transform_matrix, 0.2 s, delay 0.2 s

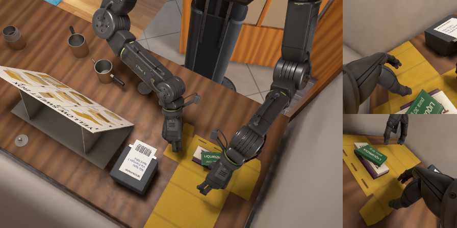R 469 27 823, -6 18 -98, 98 22 -2, 57, tips 12 5 105, 20 74 106, 5 74 105, -8 34 56, -17 33 50. L 575 147 864, -7 -23 -97, -99 12 5, 63, tips 12 -2 105, 20 -77 105, 6 -77 106, -8 -34 55, -18 -33 50. Base. Camera 801 88 1758, -40 -12 -91, -33 94 3
right matrix: -0.212 0.976 -0.057 0.469 0.958 0.219 0.182 0.027 0.190 -0.016 -0.982 0.823; gripper: 0.057; thumb: 0.012 0.005 0.105; index: 0.020 0.074 0.106; middle: 0.005 0.074 0.105; ring: -0.008 0.034 0.056; little: -0.017 0.033 0.050
left matrix: -0.102 -0.992 -0.071 0.575 -0.967 0.116 -0.229 0.147 0.236 0.046 -0.971 0.864; gripper: 0.063; thumb: 0.012 -0.002 0.105; index: 0.020 -0.077 0.105; middle: 0.006 -0.077 0.106; ring: -0.008 -0.034 0.055; little: -0.018 -0.033 0.050
base: 0.000 0.000 0.000

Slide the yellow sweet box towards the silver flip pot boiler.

right matrix: -0.212 0.976 -0.058 0.470 0.958 0.219 0.183 0.028 0.191 -0.016 -0.981 0.814; thumb: 0.012 0.004 0.105; middle: 0.005 0.075 0.105; little: -0.018 0.033 0.049
left matrix: -0.304 -0.944 -0.130 0.619 -0.952 0.305 0.013 0.141 0.027 0.127 -0.991 0.853; thumb: 0.012 -0.001 0.105; middle: 0.006 -0.078 0.106
